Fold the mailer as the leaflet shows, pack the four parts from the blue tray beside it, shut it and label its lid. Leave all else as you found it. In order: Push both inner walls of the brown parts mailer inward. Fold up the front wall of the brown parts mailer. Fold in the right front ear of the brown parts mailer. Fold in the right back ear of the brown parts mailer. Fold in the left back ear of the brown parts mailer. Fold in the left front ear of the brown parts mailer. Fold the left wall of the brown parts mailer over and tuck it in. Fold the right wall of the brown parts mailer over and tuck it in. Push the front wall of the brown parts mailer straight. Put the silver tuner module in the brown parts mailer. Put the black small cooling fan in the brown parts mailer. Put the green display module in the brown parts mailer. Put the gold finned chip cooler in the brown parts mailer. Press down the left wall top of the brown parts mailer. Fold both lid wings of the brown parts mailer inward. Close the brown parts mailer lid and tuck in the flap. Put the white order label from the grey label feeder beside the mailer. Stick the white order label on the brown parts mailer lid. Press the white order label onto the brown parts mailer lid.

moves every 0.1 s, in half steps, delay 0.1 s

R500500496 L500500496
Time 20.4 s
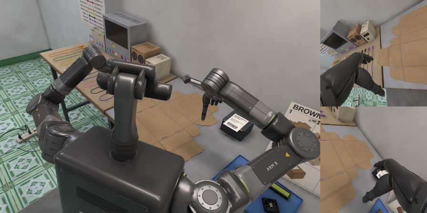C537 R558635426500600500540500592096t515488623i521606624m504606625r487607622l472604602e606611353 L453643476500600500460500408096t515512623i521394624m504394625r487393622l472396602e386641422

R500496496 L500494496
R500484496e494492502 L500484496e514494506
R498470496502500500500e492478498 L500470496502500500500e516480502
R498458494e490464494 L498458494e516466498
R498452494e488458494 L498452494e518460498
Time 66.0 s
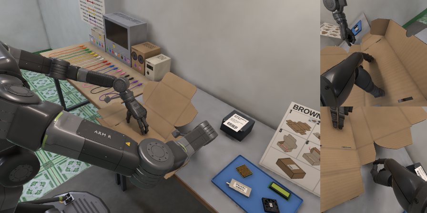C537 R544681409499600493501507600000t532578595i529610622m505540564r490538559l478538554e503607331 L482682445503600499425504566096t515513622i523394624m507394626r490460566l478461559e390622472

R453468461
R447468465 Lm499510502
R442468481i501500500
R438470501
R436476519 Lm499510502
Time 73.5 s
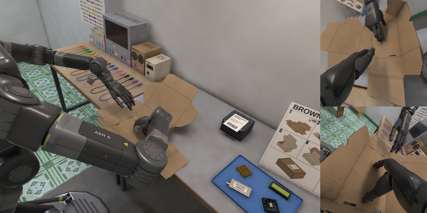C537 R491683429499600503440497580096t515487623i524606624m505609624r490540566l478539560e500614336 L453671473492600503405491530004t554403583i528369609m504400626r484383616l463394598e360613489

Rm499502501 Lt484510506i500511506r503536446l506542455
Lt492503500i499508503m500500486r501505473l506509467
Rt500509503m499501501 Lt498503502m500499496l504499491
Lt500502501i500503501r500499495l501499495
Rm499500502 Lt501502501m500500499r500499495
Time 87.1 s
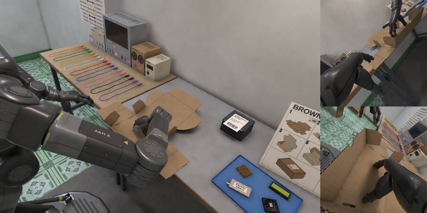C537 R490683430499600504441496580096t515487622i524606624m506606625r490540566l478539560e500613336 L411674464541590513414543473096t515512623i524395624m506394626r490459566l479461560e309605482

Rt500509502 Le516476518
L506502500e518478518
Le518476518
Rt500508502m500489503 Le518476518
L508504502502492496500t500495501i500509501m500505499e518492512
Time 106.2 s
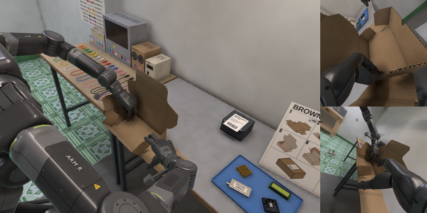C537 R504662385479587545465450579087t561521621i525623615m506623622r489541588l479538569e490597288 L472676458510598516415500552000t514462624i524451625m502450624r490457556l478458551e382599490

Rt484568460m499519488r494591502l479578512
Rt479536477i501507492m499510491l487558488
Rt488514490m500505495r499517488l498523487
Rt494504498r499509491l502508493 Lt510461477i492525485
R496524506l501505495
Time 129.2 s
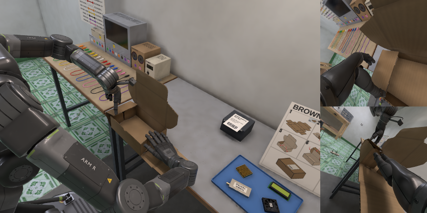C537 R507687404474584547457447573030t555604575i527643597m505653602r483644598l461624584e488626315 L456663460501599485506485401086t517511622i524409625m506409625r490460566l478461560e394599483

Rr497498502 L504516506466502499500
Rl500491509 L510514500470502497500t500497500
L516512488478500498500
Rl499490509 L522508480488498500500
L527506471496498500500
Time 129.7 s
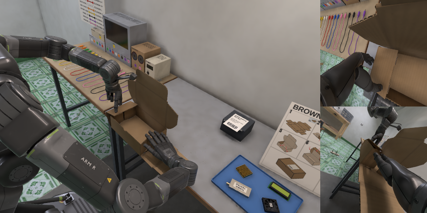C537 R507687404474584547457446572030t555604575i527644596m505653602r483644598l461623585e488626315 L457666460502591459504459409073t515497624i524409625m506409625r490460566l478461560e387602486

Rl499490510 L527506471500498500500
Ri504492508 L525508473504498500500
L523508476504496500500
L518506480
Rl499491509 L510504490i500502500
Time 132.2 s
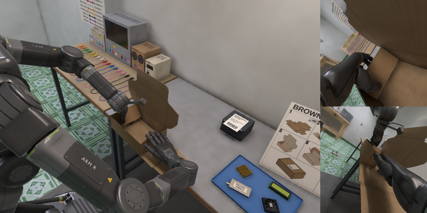C537 R507687404474585546457447573030t555604575i527644596m505653602r483645597l460624584e488626316 L465673454497599513517513402059t514493624i524407625m506431625r490460566l478461560e411605464

Rr496492509 L502502506498500500500m500505500
Rr496492509l501501498 L500502508492500496500m500505500
Rl501500499 L500502508486500490500m500505500
Rr496489510 L498502508482500488500m500505500
Rr496488511l501501499 L498502506482500488500m500505500
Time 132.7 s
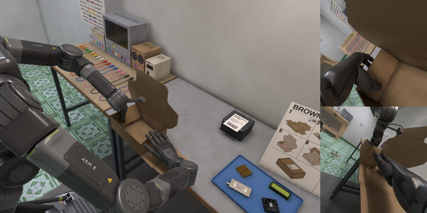C537 R507687404474584547457446573029t555604575i527643597m505653602r483646596l460623584e488626316 L465673456501600509518509402056t515494624i524407625m506438625r490460566l478461560e409605467

Ri504491509r495490509 L498504506484500488500m500505500
Rr495493506 L500504504486500488500m500505500
Rr495493506l501500501 L500504504488500490500t501482499i500508501m500506497r500500499l500500499
Ri504491509r495494506 L500502502490500494500t502466495i499516500m499512493r500500497l500500497
Rl501500500 Lt503455488i499522499m499517489l501500497
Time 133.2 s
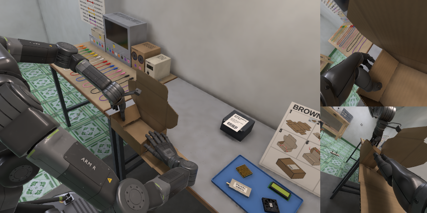C537 R507687404474584547457446573030t555604575i527643597m505653602r483643599l460623584e488626315 L464673457511599496518493402050t515491624i524409626m506444626r490460566l478461559e401605474

Rl501500500 Lt502469491m498518489r500500497
Ri504491509r495494506 Lt500482494i499514497m499524490r500500497l501499498
Rr495493507l501500501 Lt499487496m499524490l501499498
L506500498498502498500t500479491i500508498m498523490r500500497l500500498
Lt501473487i500506499m497523487r500499497l500500498
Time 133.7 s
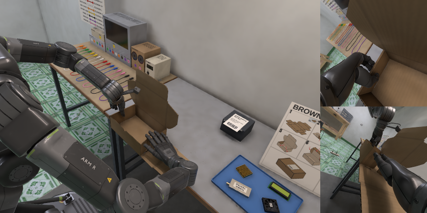C537 R507687404474584547457446573030t555604575i527643597m505653602r483644598l460623584e488626316 L463673458512599494518492402008t519466622i522435623m506450626r490460561l479460555e400605475

Ri504492509r495493507 Lt500472486i500504499m497522486l500500498
Lr500499497l500499498
Rr495494507 L508504494i500501499l500499498
Rl502500500 Lm497523485r500499498
Ri504489511 Lt499475488i500499500l500499499
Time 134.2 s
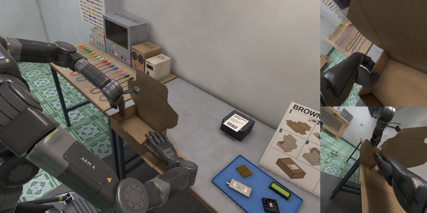C537 R507687404474584547457446573031t555604575i527645595m505653602r482645597l460623585e488626316 L463673458512599493517491402005t520465622i522440622m506450626r490459557l478459552e400605476

Rr495492508 L508506494500500502500t498480491i500497501m497520487r500499499
L510510494502500504500t498484493i500495501m498518489r500498499
L510514494502500506500t497486495m498517490
Rr495494506 L510516492502500508500t497487495i500496501m498516491e508498494
Rr495493506 L508520492504500508500t497488496
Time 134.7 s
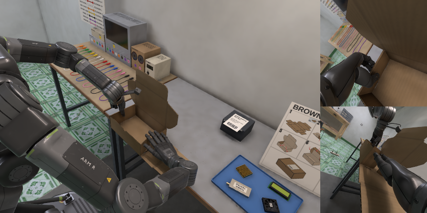C537 R507687404474584547457446573030t555604575i527643597m505653602r482645598l460623585e488626316 L463673458509600496518494402008t519465622i522435623m506451626r490457556l478458551e401605474

L508522492504500508500t498489496i500498501m498515492
L508524494502500508500t498491497m498514493
Ri504491509r496493507 L508526492502500508500i501499500
L508526492502502506500
Lt497491497i500499500m497513493
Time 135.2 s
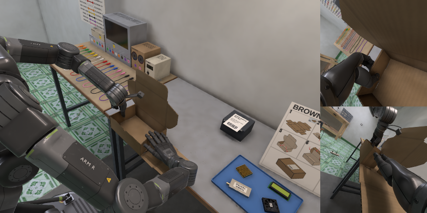C537 R507687404474585547457447573030t555604575i527643597m505653602r482644598l460623585e488626316 L463674458501600500519500402010t520466622i523432624m508451626r490457556l478458551e405605471

Rr496494506l503500501
hold
hold
Rl502500500 Lt498493498
Lt499497499m500506497
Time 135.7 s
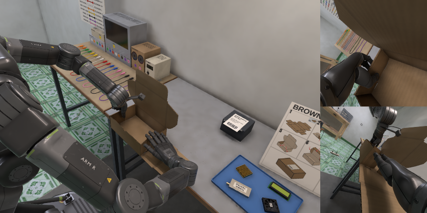C537 R507687404474584547457446573030t555604575i527643597m505653602r483644598l460623585e488626316 L464675458500600501518501402009t519465621i523431624m505451626r490457556l478458551e406605470

L504516494500500500500t500501500m501500500
L504518492502500502500m500499500
L504514494i500501500
Li500502500
Rr495494506l501501498 Li500504500
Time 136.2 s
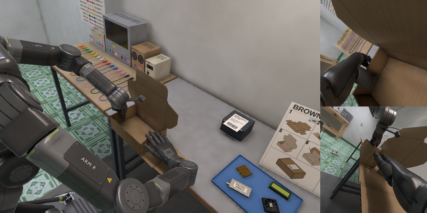C537 R507687404474584547457446573030t555604575i527643597m505653602r482644598l461622586e488626316 L464677457499600502517502402011t519466621i523432624m505448626r490457556l478458551e407606469

Rl501501498 Li500504500m500503499
Rl501501498 Li500504500
Rr496495506l500501497 Lt496508503i501498501m501502499r500503511l501503509
Rl500502496 L504508496502500500500i501496501
Rl500503495 L504510494504500500500t497498500i501500500m501504497r500502508l501502506
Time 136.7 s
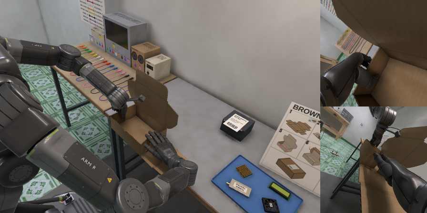C537 R507687404474584547457447573030t555604575i527643597m505653602r482645597l461622587e488626316 L464676458500600502518502402014t518470623i523435625m505448626r490458559l479460556e406606469

Rr496495506l500503494 L504514494506500502500t500484496i500505499m500506496r500500501l500499499
Rr495495506l500504493 L504512494508500502500t502478494i499509498m499508496r500500497l501500497
Ri504491509l499504492 L506512494508500502500t502483495m499508496r500500497l501500497
Rr496493508l499504491 L506512494508500502500i499505499m499510497r500500497l501499498
Rr496492508l499504492 Lt502485495m500509497r500500497l500500498
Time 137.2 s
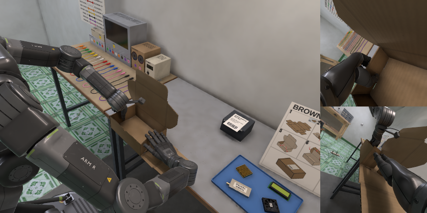C537 R507687404474585547457447573030t555604575i527643597m505653602r482647595l460626582e488626316 L464678458499600508517508402006t517466623i523439624m505451624r490457562l479460556e408607467

Rl499504492 Lm500508497r500500497l500500498
Rl500500499 Lr500500497l500500498
Ri504492507l500497506
Ri504493507r496491509l500496507 L506508494502498502500t501488496i500503499m500506497r500500498l500500499
Rr496493507l500497505 L510496494512496504500t500496499i500501500m500502499r500500499
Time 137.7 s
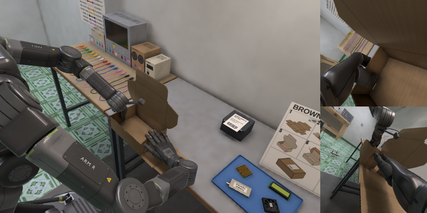C537 R507686404474584547456446572029t555604575i527641599m505653602r482646597l460627579e488626316 L464678458499600508517509402005t518465623i523439624m505451625r490456561l479460554e408607467

Ri504494506r496491508l501497505 L514482496522492506500t500501500i500499500m500499500r500501500l500500501
Rr496493506l501497504 L518476498530490507500t500501500i500498500r500501500e521510464
Ri504494506r497491507 L520480498534488509500t500501500i500497500m500498500e519518456
Rr497493506l501498502 L520492496534488509500t500500499i500497500m500497500e531506447
Rt499501500r497494504l501497504 L520502498532490509500m500497500r501502500e537490445
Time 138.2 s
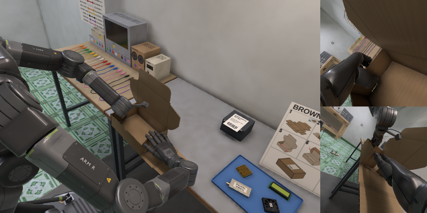C537 R507687404474584548457446572029t555604574i527642598m505653602r482644599l459625582e488626315 L465673459493596528523529407014t518472624i523437624m506449625r489454563l479460554e412608460

Ri504494506r497495503l501497504 L516508496522492506500i500501500
Rt500500501r498494504l501496505 L512514494512496504500t500492498i500503500r501503498
Rr498495504l501496505 Lt500490498i500504500
Rt501499500i503493507r498497503 Lt500488497r501504496
Rt499500500l502495506 L508502492t500486497r501504495
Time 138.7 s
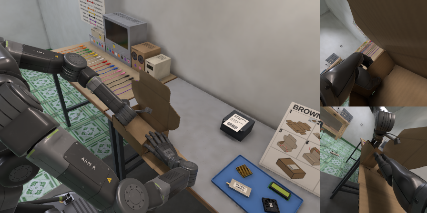C537 R507687404474584547457446573029t555604574i528643597m505653602r481641599l460625583e488626316 L467675460490592538525539411020t519478624i523439624m506447625r489453566l479460555e417608452

Rt500499500i502493508r499498503 Lt500484497r500504494
Rt500500501i502494507 Lt499487497i500497500m500495500r500505494l500500501
Rt499500501i502493508 L508504490t497489498i500494501m500488500r501507495l500500502e498510494
Rt499500501r500497504l502494506 Lt496489498i501494501m500486500e496516492
Rt500500501i501493508l502494507 L508506488t496489498i501495501r501507496l500500502
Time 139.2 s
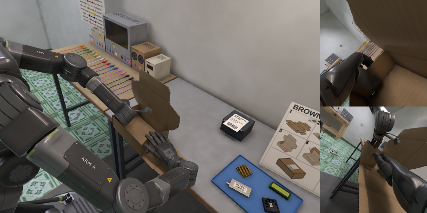C537 R508687404474584547457446572030t556604574i528644596m505653602r481643598l460624583e488626316 L467675460490592538524539411027t518479624i523435625m506439625r489455566l478460556e417608452

Rr500496504 L510506488t495488498m501495500r501507495l500500502
Rr500496504l502493507 Lt494487498r501507495
Rt501500500 Lr501508495l500500502
Ri500492508r500497504l502493507 Lt494486497r502508495
Lt493486497r502509495l501500501
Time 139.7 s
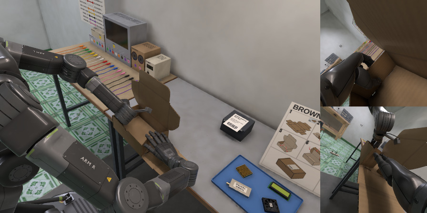C537 R508687404474584547457446572030t555604575i528644597m505653602r482642599l460624584e488626316 L467675460490592538525539411034t518480625i524432625m507432625r489458566l478460559e416610452

Ri500493507r500498503 Lt493489497i500496500m500496500r502509495
Rr499499502l502493508 L510510488t492491497i500494500m500494500r502509494l501501501
Ri500495505r499499501 Lt492491497r502508494
Rr499499502 Lt492490497i500497500
Ri500496505r499499501l502492509 Lt491490497
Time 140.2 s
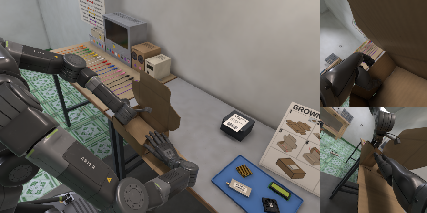C537 R508687404474584547457446572029t556604574i527642598m505653602r482645597l460624584e488626316 L467674461491592537525539411043t517484624i524426625m507426625r490461566l479461560e416609452

Ri501496504r499498502 L508510486
Lt490489498r502505495
Rl502492508 L508510486
Ri500496504r500498503 Lt490488498
Rl502492509 Lt489488498
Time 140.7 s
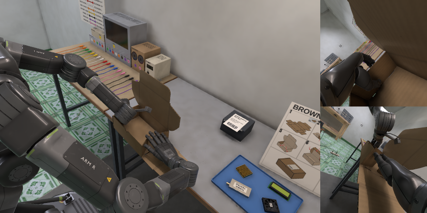C537 R508687404474584547457446572029t556604574i527642598m505653602r482646597l460624583e488626316 L467674461491592537525539411044t517484624i524426625m507426625r490462566l479461560e416609453

Rr500498502l503490510 Lr501504495
Rr500495506 L508512486502496504500
Rr500494507l503490510 L508514490494498502500t488487497r501503495e490512504
Ri500497503r499496503 L506514492484500500500
Rr499494506 L506514496478502498500r502503496
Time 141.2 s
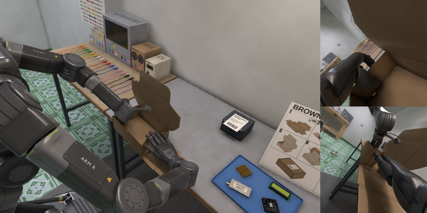C537 R508687404474584548456446572029t556604574i527642598m505653602r483645598l460623584e488626316 L467675460493595531524532408041t516482624i524426625m507426625r490461564l479461560e414610456

Ri500498503r499497503 L506514498476504498500
Rr499499501l503490510 L506514500476504498500t489492498r502503497
Ri500498502r499499500 L504514502476504498500r501503498
Rt500499500i500498502 L502510502484502500500t491495499
Rl503489511 Lt493497499r500502500
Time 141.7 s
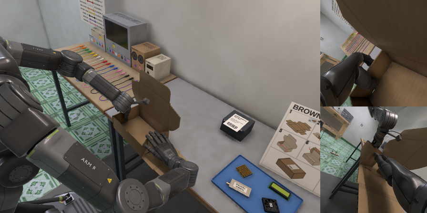C537 R508687404474584548456446572029t556604574i527643597m505653602r483644598l460624584e488626315 L468677460499600510521510403038t511478624i524426625m507426625r491464561l479461560e409610464

Rr499500501 Lt494498499r500500501
Rr499500500 Lt495499499r500500502
Rt500500501r499499501l503488512 Lt496500499r500499502
Lt498500500r500499502
Rr499499502l503487512 L502506498t499501500r500499502
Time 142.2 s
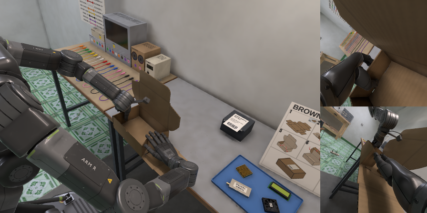C537 R508687404475584547456446572030t555604574i527643597m505653602r482644597l460624583e488626315 L468677460498600510521510403039t510480623i524426625m507426625r491463563l479461560e409610464

Rt499500501i501497503 L504504496t500501500r499498502
Rr499498503l504486513 L504504494t501501500
Rr499498502 L504504494t502502501
Ri500498502 Lt503501501r500498502
Rl504486513 Lt503501501
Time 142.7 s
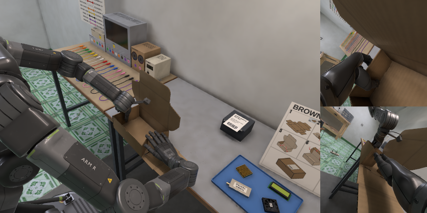C537 R508687404475584548456446572029t555604575i527643597m505653602r482645598l460624584e488626315 L468678459498599510521510403042t511483624i524426625m507426625r490460565l479461560e409610463

Lt503500500r500499502
hold
hold
Ri499498503l504485514 L504494494504500500500t501499500i500502500m500501500
Rt499501500 L504484490506500500500i500505500m500505500r500501500
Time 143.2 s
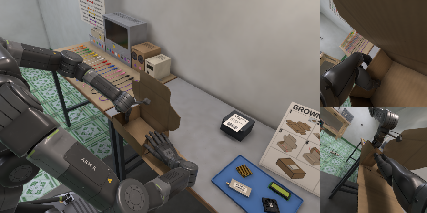C537 R508687404475584548456446572029t555604575i527643597m505653602r482644598l460624584e488626315 L468677459498599511521511403044t515485624i524426625m507426625r490459567l479461560e409610462

Ri499498502 L508478488510500502500e502504494
Rt500500501 L508478490516498504500i500505500m500505500r500501499e508508484
Rt501500500l505485514 L508484490524498506500i500502500m500502500
Ri500499502r500499501l505484514 L508490492528496507500t500491499i499502499m500502499r500500498l500499499
Ri500498502r500500501 L506496492528496507500r500500498l500499498e525488469
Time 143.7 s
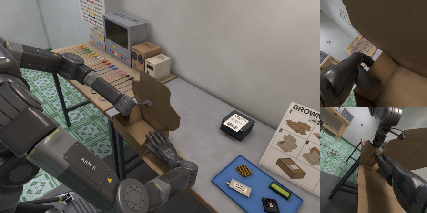C537 R508687404475584548456446572029t555604575i527643597m505653602r482644598l460624584e488626315 L469672457495597524521524405038t516485625i524432625m507432625r490460566l479461560e412610458

Rt501499500i500498502 L502498496524498506500t500490499i500503500m500502500r500500497e526478479
Rt501500500i500499502 Lm500502500l500500498
Rr499497503 L502500500506500502500t500494499i500503500m500503500
Rr499496504 Lt500494499i500503499m500503499r500500499
Ri500497503r499497503 Lt500494499i500503499r500499499l500500499
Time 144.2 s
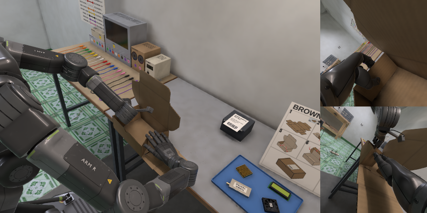C537 R508687404475584548456446572030t556604575i527644597m505653602r483645598l460623585e488626315 L469671457491593537522538410027t516477624i523435625m507435624r490460563l478461557e418608452

Ri500496504r499500499 Lt499493499i500503500m500502500r500499498
Rt499500500i500497503 Lt499493499i500504500m500502500r500499498l501499498
Ri500499501 Lt500492499i499505499m500503500r500500498
Ri500499500l504484514 Lt500491498i499507498m499504499r500500497l501499498
Lt500490498i499508498m499504499l500500498
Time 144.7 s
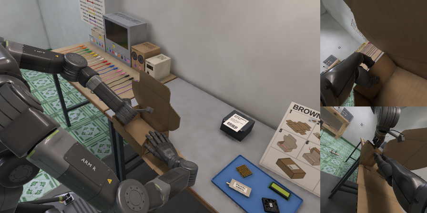C537 R508687404475584548456446572029t555604575i526643598m505653602r482644597l460623585e488626315 L469671457491593537522538410021t516473624i523436625m507439624r490459561l479460555e418608451

Ri501500500 Lt500495499i500505499m500502500r500499497l500500498
Ri500498502l504483514 Lt500496499i499506498l500500498
Ri500498502r501500500 L502504498t500492498i499509498m500502500l500499498
Ri500498502 L502506498t501489497i499510497m500504498r499499498
Ri501500501 L502510500t501487497i499511497m500505498r499499499
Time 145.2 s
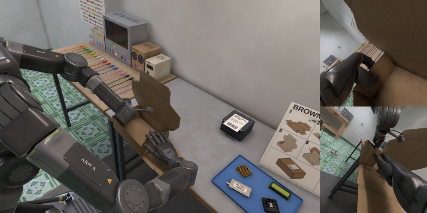C537 R508687404476584548456446572029t555604575i526643597m505653602r482644597l460623585e488626315 L469672457491592537522538410014t516469623i523438625m506442623r490458557l478459552e418608451

L504512500t501488497i498512497m500505499
Rl505483515 L504514498t500489497i498513496m500504499
Ri500498502 L504518498t501487496i498515495m499505498e488518504
L504520500t501486496i498516495m499506498e484522504
L504522500i497517494e486522504
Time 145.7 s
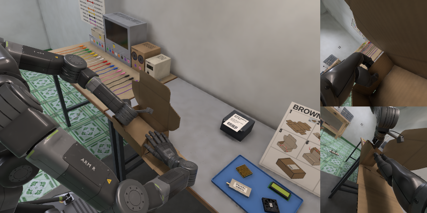C537 R508687404476584548456446572030t555604575i527644596m505653602r483644597l460623585e488626315 L469673457491592537522538410006t516464622i524439625m506446622r490457557l478459551e417609451

L504522500t501486495i497518493m500507497
Lt501483494i498515495
hold
hold
Rl505482515 L504514506496510506500t501486495i499514496m500506498r500500499e484508520
L504506510494518510500t500494498i500506498m500503499e477510532
